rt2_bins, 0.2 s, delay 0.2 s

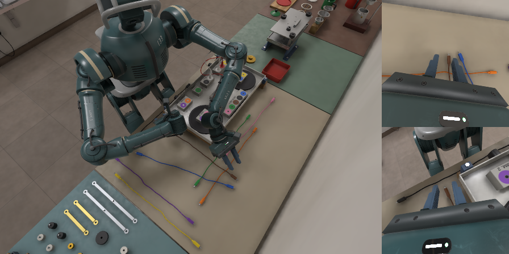R 261 -82 58, -72 8 -69, 11 99 0, 32. L 638 -2 69, 72 -2 -69, -2 -100 1, 32. Base. Camera 779 -360 924, -39 34 -86, 67 74 0

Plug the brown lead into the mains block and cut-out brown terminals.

0 128 128 127 128 130 126 180 130 125 127 128 126 127 180 128 128 128
